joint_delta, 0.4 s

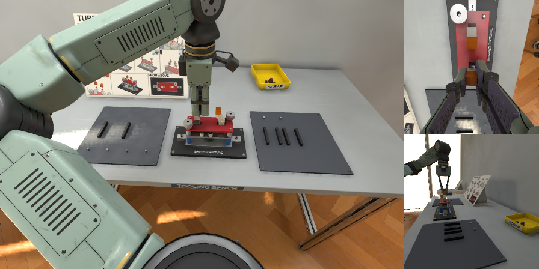R joints -61 110 67 110 63 103 37, 638 9 995, 0 0 -100, -100 4 0, 13. Torso joints 591. Base. Camera 236 1 1320, 68 1 -73, 1 -100 0

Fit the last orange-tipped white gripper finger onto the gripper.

R499495502504502494498487 B500500500
